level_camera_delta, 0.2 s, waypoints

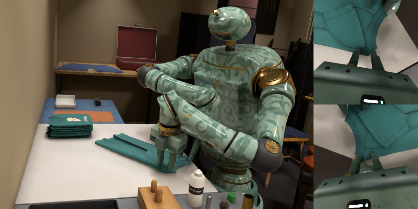R 143 416 1004, -23 97 -8, -78 -14 60, 32. L 68 412 911, 3 97 24, 78 13 -61, 32. Base. Camera 443, 2 24 97, 100 -9 0

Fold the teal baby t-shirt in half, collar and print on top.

R500505500500500500500 L499506501
